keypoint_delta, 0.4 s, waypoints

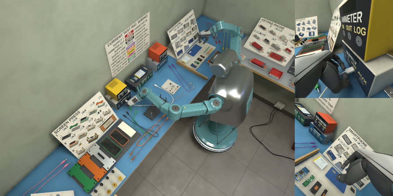R 477 1253 1378, -2 100 -3, -83 0 56, 11, tips 15 28 124, 15 65 125, 6 44 75. L -172 1445 862, -42 84 35, 64 0 77, 3, tips 17 -33 107, 20 -58 109, 7 -45 63. Base. Camera 1474, -1 85 53, 100 1 0

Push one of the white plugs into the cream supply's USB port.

R500500500503499497496500503t500499500i500501499m500500499 L509489495502500504497500497t499504500i498497500m500500500 B500500500
